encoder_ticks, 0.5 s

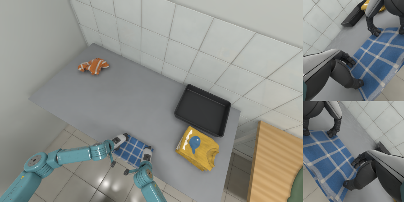R joints 90 25 -81 87 47 -68 54, 650 -79 798, 0 0 -100, 98 21 0, 55, tips 15 12 124, 21 81 125, 4 82 126. L joints 78 23 -63 88 38 -76 45, 650 88 797, 1 0 -100, -98 20 -1, 55, tips 15 -12 125, 21 -82 125, 4 -82 125. Torso joints 166. Base. Camera 549 -97 1692, 45 16 -88, 45 -89 7
3068,2337,1132,3043,2578,1273,2657,55,15,12,124,21,81,125,4,82,126,2932,2314,1329,3054,2477,1186,2558,55,15,-12,125,21,-82,125,4,-82,125,166,0,0,2048

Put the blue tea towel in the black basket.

3064,2341,1131,3054,2575,1269,2664,56,15,10,125,21,81,125,4,80,126,2926,2317,1328,3064,2476,1181,2563,56,16,-11,125,21,-81,125,4,-81,126,166,0,0,2048
